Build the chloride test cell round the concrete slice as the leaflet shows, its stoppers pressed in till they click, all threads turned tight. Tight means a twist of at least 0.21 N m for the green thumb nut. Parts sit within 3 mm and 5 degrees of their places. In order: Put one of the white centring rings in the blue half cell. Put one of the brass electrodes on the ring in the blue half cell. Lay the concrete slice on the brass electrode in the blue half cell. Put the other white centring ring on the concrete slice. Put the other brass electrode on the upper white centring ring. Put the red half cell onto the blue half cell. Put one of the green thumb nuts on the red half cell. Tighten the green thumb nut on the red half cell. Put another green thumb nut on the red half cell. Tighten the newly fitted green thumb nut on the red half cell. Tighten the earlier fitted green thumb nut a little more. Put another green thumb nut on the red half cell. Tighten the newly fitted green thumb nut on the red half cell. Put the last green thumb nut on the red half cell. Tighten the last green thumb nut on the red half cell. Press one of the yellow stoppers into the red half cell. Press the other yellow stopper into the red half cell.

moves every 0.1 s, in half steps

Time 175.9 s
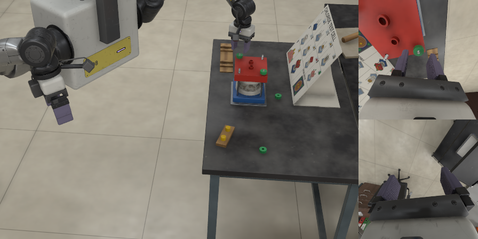C538 R426703509514599496545490411094e340675516 L564781721500600500413500550044e507688758

L498500503500498500500
L500500500
hold
L500502500
L500512500500496500500
L501522498500490500500
L501530498502490501500
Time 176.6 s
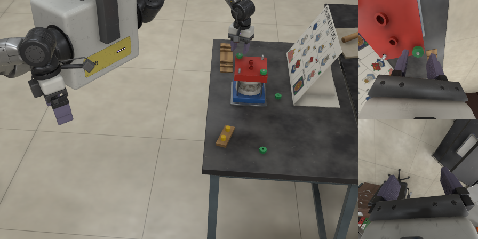C538 R426703509514599496545490411094e340675516 L563783721500600500411500546044e508689757

L501536498500494500500
L500534500500496500500
L499526502
L500512500
L500504500
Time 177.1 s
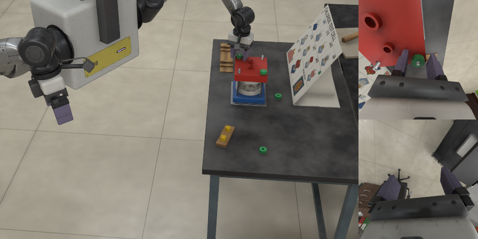C538 R426703509514599496545489411094e340675516 L563791721500600500410500543044e512691756

hold
L500500500500500500473
hold
hold
hold
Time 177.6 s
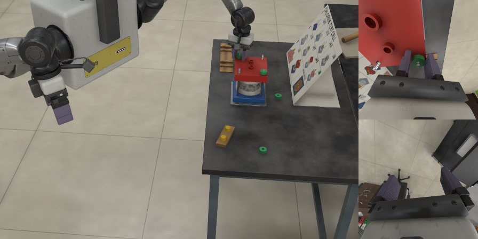C538 R426703509514599496545489411094e340675516 L563791721500600500410500543029e512691756

hold
hold
hold
hold
L500500500500538500500e496504502
L500500500500578500500
